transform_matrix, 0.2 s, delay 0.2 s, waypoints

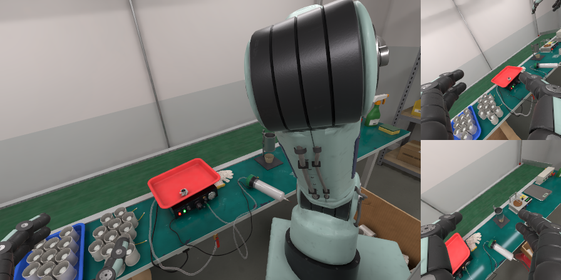R 191 -578 517, 25 -76 -59, -95 -8 -30, 116, tips 0 -72 177, 15 67 178, -15 67 178. L 487 92 471, 34 -93 -15, -88 -27 -39, 116, tips 0 72 177, 15 -66 178, -15 -66 178. Camera 165 200 764, 35 -79 -50, -93 -34 -12
right matrix: -0.182 -0.950 0.253 0.191 -0.642 -0.080 -0.763 -0.578 0.745 -0.302 -0.595 0.517; gripper: 0.116; thumb: 0.000 -0.072 0.177; index: 0.015 0.067 0.178; middle: -0.015 0.067 0.178
left matrix: -0.321 -0.882 0.344 0.487 -0.263 -0.266 -0.928 0.092 0.910 -0.388 -0.147 0.471; gripper: 0.116; thumb: 0.000 0.072 0.177; index: 0.015 -0.066 0.178; middle: -0.015 -0.066 0.178

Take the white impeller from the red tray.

right matrix: -0.182 -0.950 0.254 0.191 -0.642 -0.081 -0.763 -0.578 0.745 -0.302 -0.595 0.517; gripper: 0.088; thumb: 0.000 -0.059 0.177; index: 0.015 0.049 0.178; middle: -0.015 0.049 0.178
left matrix: -0.321 -0.883 0.343 0.487 -0.263 -0.265 -0.928 0.092 0.910 -0.388 -0.147 0.471; gripper: 0.088; thumb: 0.000 0.060 0.177; index: 0.015 -0.049 0.178; middle: -0.015 -0.049 0.178
